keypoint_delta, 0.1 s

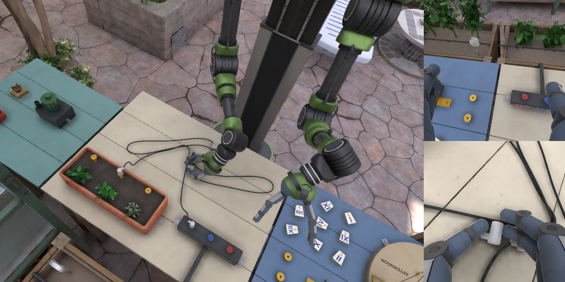R 49 985 515, -68 70 19, -8 -34 94, 15, tips 0 -16 145, 12 16 147, -12 16 147. L 295 704 204, -22 63 -74, -91 14 39, 126, tips 0 75 145, 12 -74 147, -12 -74 147. Base. Camera 1006, 12 83 55, 99 -14 0

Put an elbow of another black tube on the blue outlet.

R499504502501499508502502497t500504501i500494500m500499500 L500500500 B500500500
